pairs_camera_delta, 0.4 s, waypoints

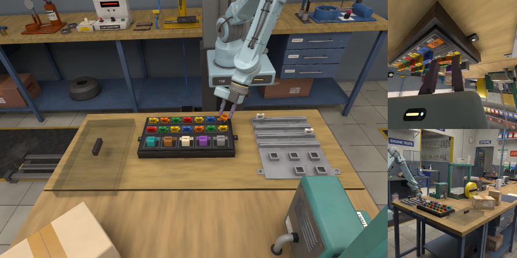R 131 -53 882, -28 90 35, 88 38 -29, 26. Base. Camera 1485, -5 -75 -66

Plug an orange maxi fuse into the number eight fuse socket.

position x=-2 y=-5 z=-7 rotation rx=+16.4 ry=-3.3 rz=-1.9 grip=-10 | base forward=+0 left=+0 turn_left=+0.0
